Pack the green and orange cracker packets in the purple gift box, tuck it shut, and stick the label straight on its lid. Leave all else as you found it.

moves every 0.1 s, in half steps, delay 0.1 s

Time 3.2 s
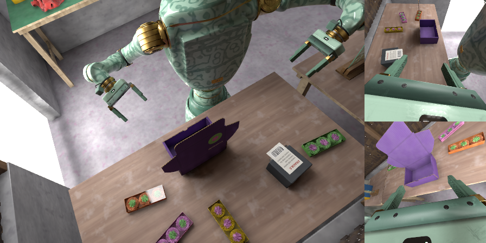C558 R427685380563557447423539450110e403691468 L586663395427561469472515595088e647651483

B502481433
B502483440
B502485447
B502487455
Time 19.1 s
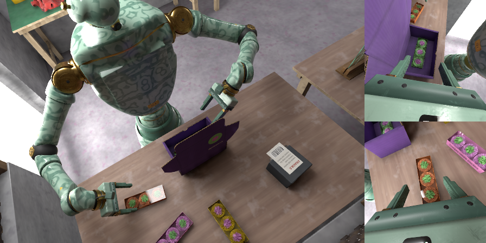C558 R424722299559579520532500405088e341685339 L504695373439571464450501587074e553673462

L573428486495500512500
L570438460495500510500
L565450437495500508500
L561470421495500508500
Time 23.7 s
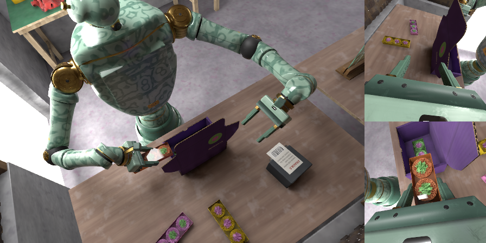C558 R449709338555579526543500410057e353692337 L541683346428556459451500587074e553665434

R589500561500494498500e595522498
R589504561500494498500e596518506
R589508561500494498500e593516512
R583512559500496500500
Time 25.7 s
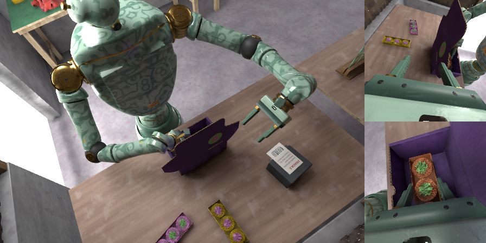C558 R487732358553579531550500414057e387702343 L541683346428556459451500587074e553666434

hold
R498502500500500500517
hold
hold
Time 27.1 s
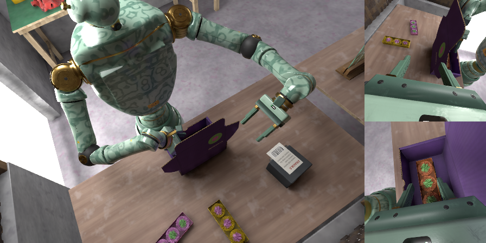C558 R480718356554579530550500413055e382698338 L540682346428556458450500586074e553666435

R432420492504498494500e449480482
R435424483505498492500e447476482
R440426469505498492500e449472482
R448428454507498493500
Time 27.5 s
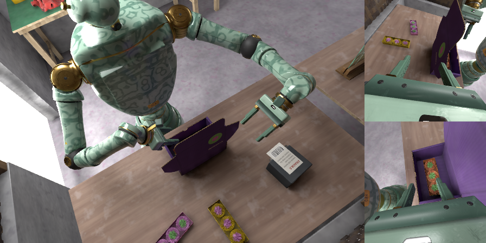C558 R467700354557576532550499413055e372692333 L540682346428556458450500586074e553666435

R459430440507500493500
R474436428507500493500
R489442419505498490500
R507452414505498490500
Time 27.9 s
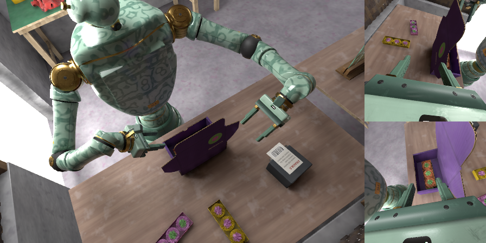C558 R458687343561571535550500413055e363685329 L540682346428556458450500586074e553666435

R523460418505500490500
R527472436505502492500e533484485
R524484458e529492492
R514494481500500498500
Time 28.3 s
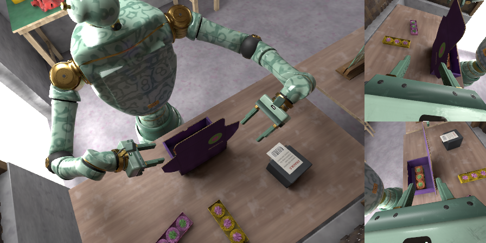C558 R461677324566565538550500414055e367679324 L540682346428556458450500586074e553666435

R504498494
hold
hold
R512510505 L498512502
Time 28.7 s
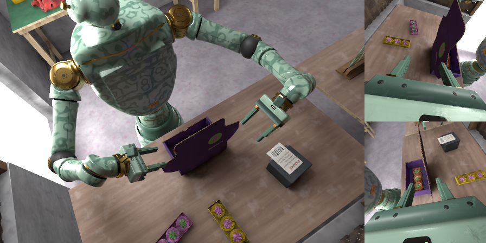C558 R463676321566564539551500414055e370678324 L540682346428556458450500586074e553666435

R525524510 L498526504498500502500
R539536515 L498536504498500504500
R547544520 L498536504498500506500
R544542522500502498500 L496538502498500506500
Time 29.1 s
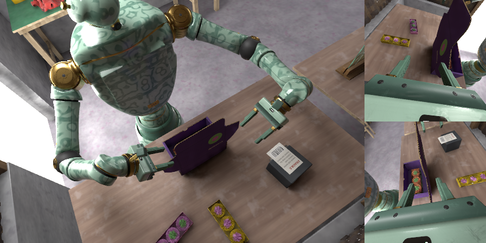C558 R468681323566565539551500414055e373681325 L540687347427554458450500586074e552668436

R538536523 L496536502498500504500
R536534521 L496532504498500504500
R534534521 L498528504
R531528519 L498518502498500502500
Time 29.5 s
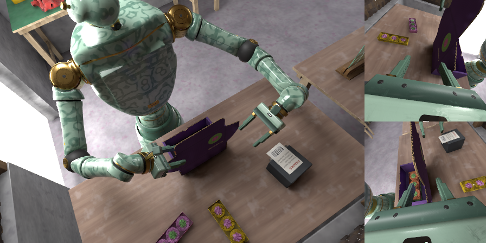C558 R478691328566564538550500414055e379686328 L539696347425551457450500586074e551672437

R523520514
R511510507
hold
hold
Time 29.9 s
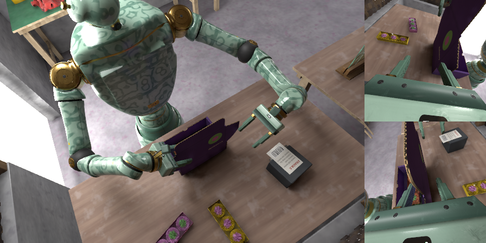C558 R482694331566564538550499414055e382688329 L539697347425550456450500586074e550674437

R498500502500500500460
R498500502500500500460
R500498500500500500463
R500498500
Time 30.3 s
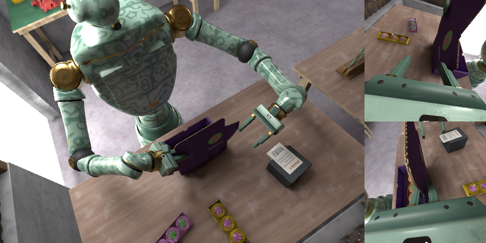C558 R482695331566564538550500414012e382688330 L539697347425550456450500586074e550674437

hold
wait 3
L498498504
L491498517
L481498531
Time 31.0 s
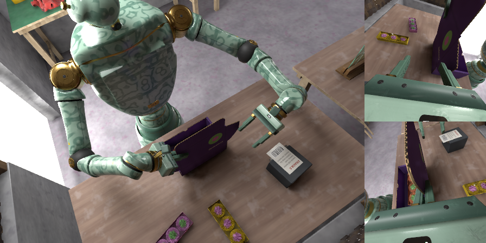C558 R482695331566564538550500414003e382688330 L539697347425550456450500586074e550674437

L475498538
L471500538
L467500531e497516538
R500498498500504500500 L462500525
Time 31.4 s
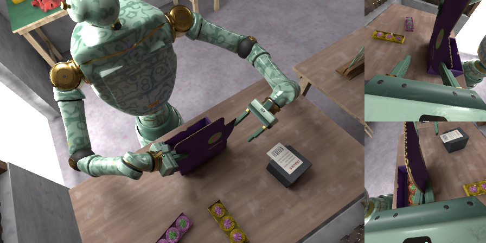C558 R482695331566564539551500414003e382688329 L534697354426550456449500586073e551676446

L457500515
L452498504
L449498490500502500500
L445498479
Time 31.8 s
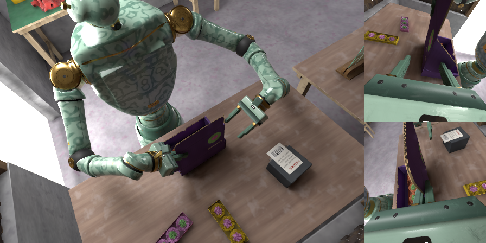C558 R482694331565564540552500414003e382688329 L527697358426550456449500586073e550679451

L444500471500504500500
L444500467
L450498468500504500500
L462498475
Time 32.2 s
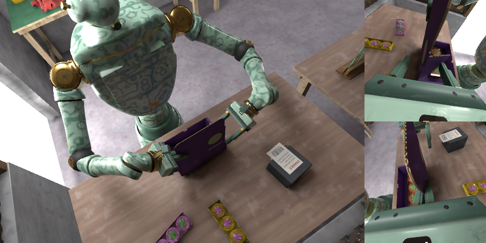C558 R482694330566564538550500413003e382688329 L514697352424551458452500588074e548681446

L479498486
L492500497
hold
L500500502498500500460
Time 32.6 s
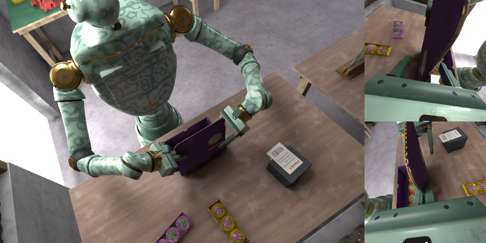C558 R482695331566564538550500413003e382688329 L509697348424551460453500588074e547683442

L500500500498500500460
L502498500500500500460
L502498500500500500466
hold
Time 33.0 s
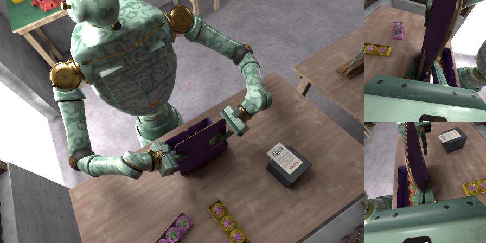C558 R482695331567564538549500413003e382688330 L509697349424550460453500588022e547683442

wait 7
R498498502
hold
hold
hold
R498498500500500500532
hold
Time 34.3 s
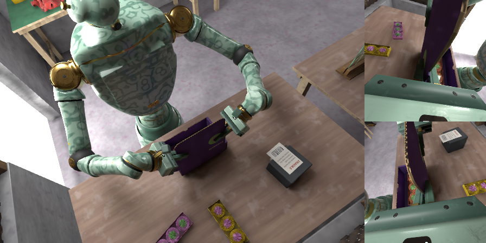C558 R482695331567564538550500413003e382688330 L509697348424550459453500588009e547683442

hold
hold
R488500495
R471504486e478506502
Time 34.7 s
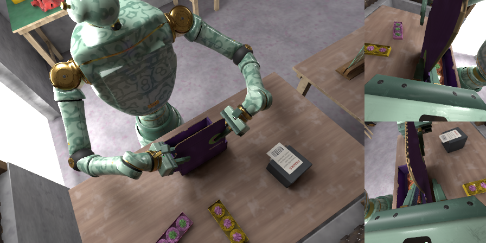C558 R482694331567564538550500413035e382688330 L509697348424550459453500588009e547683442

R448510472
R431516460
R423518460
R424518468
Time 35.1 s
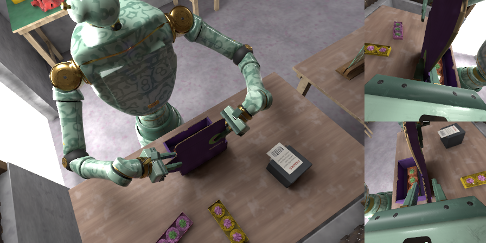C558 R474696326567564538550500413035e373689330 L509697348424550459453500588009e547683442

R437516489
R456514519
R475510540e470516522
R482504545e480516520
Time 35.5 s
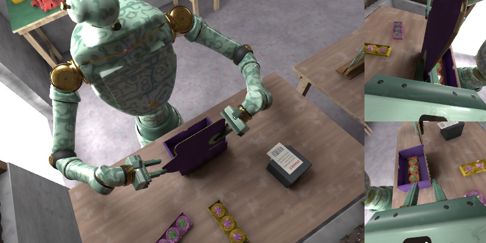C558 R459700322567564538550500413035e360689332 L509697348424550459453500588009e547683442

R490502545
R500502546
R517502541
R535502533
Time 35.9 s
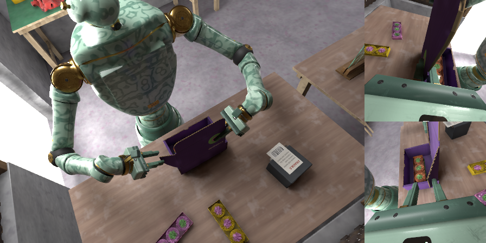C558 R456701331567564538549500413035e357692336 L509697349423550461455501589009e547682442

R544500526
R543500520
R529502514 L496498502498498498500
R511504513 L494498505492498495500
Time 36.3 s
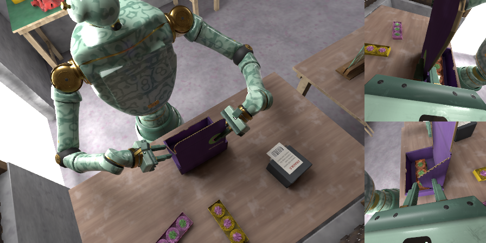C558 R464701337566564538550500413035e364694336 L509697349423550460454500589009e547683442

R497508516 L491500513485498493500
R490514519 L486502519477500488500
R488518521 L482504525471500484500
R486522523 L482504527469500481500
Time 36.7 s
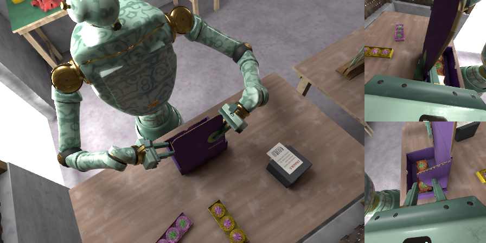C558 R465703340566564538550500413035e363695337 L508697350426550455453509588009e547684448

R486526523 L482508527467502481500
R488528523e484518523 L482512527467502481500
R490530521 L482514527467502481500
R490532519 L482514527467502481500e482518553
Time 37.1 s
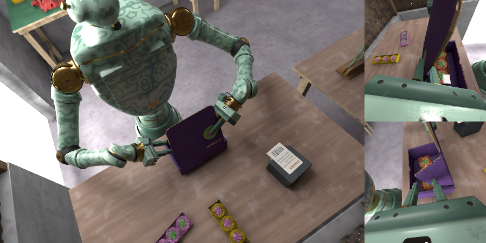C558 R462709346566564538550500413035e359698341 L505699356434547442456539581009e545686460

R491532515 L482516525467502481500
R493530511 L486518521469502483500
R495526510 L489516517475502486500
R497522508 L491514513479502488500
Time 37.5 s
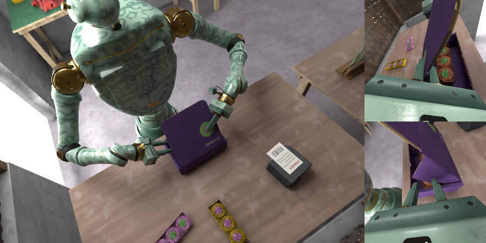C558 R460716349566564538550500413035e356701345 L502703362440541431464563569009e541689471

R490506499498500502500 L491510509487502493500
R475484488498500506500 L496504504494500498500
R467454481495500510533
R474424480491500513500
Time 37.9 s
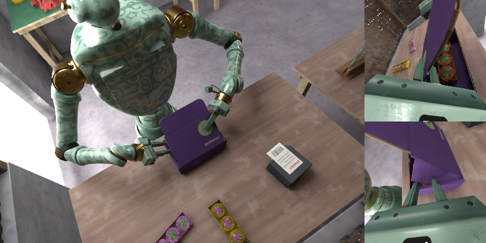C558 R457717349565566538550500413035e354700345 L500705364442537427468572562009e539690475

R485406485491498517500e525450440
R497398490491498517500e547444436
R510400499491498517500e564440435
R526406506491498515500e579438438
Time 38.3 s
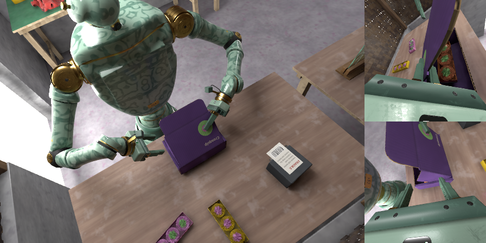C558 R453698345557575533550500413068e358689333 L500705363442537427468572562009e539690475

R548432522495500512500e594454456
R573468540498500506500e602480480
R590492554e606498499
R596500556e605502511
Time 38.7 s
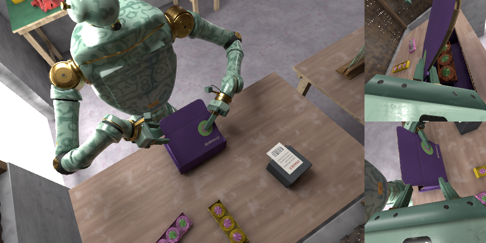C558 R461684348551581529550500413068e377680324 L500705363442537427468572562009e539690475

R594502556
R588504555502500498500
R564512549
R527528538
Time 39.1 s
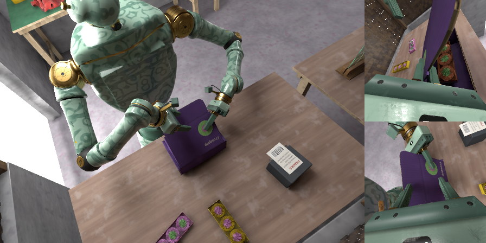C558 R484684361550581529550500414068e399679327 L500705363442537427468572562009e539690475

R500538528496500496500
R490544523493500493500
R493546517491502493500e475524506
R497550510493502493500e476518504
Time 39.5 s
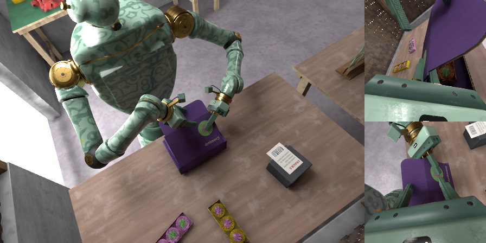C558 R486691367552581527550497414068e400683330 L500705363442537427469572562009e539690475

R500548502491500493500e476514502
R504544494487500493500e478506498
R507540489487500493500e482502497
R509532483490500495500
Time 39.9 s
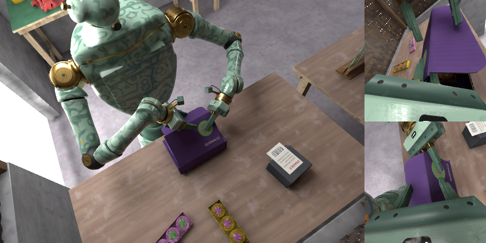C558 R487700368556580521549488414068e396685330 L500705363442537427469572562009e539690475

R512526479496500498500
R512522479502500500500
R507512489504500502500
R496496504
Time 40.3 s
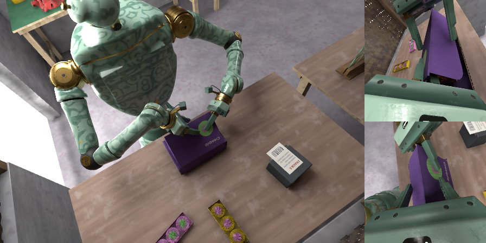C558 R489706364557580519550485414068e394686330 L501705363443538427468572562009e539691475

R489484515
R486480519
R491484515
R495492508
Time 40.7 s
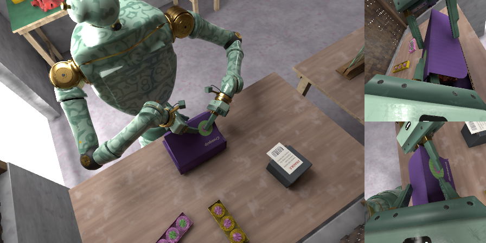C558 R487704366556580520550486414068e394685329 L500705363443537427468572562009e539690475

hold
R500500500
hold
L498498502498500500540
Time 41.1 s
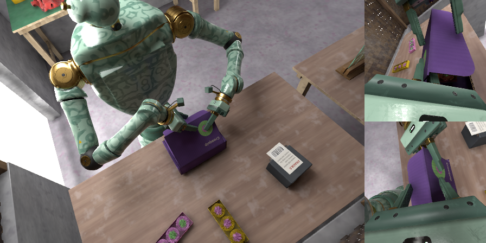C558 R487702368557580520550486414068e395685329 L500705363443537427468572562009e539691475

L498498502498500500540
L498498500500500500540
L500500500500500500540
L500500500500500500540
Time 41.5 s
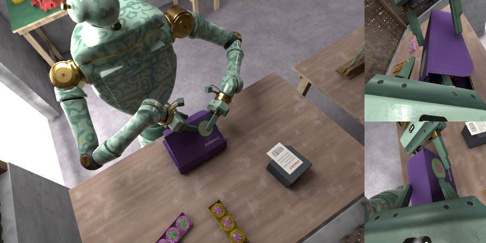C558 R487702368557580520550486414068e395685329 L500705363443537427468572562066e539690475

L500500500500500500514
hold
hold
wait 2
L496502506
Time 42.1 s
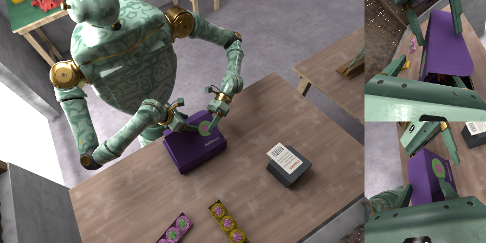C558 R487702368557580520550486414068e395685329 L500705363443537427468572562095e539691475

L491510515
L486516523
L484514527
L493504532
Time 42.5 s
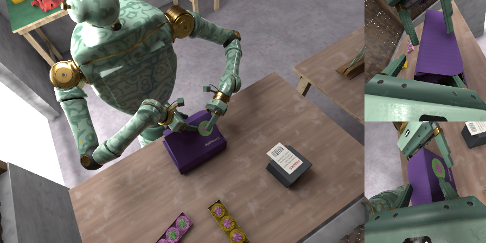C558 R487702368557580520550486414068e395685329 L498707367443537427468572562095e538690478

L513492537500500502500
L528482544
L538476553e506450553
L544472554e504446552
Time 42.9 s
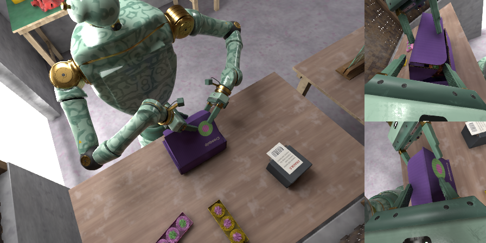C558 R487702368557580520550486414068e395685329 L502705376443537427468572562095e539684486

L548472550504502500500e502448544
L547480520510504499460e515464509
L544494474516506499460e530498456
L543506439522506500460e529532416
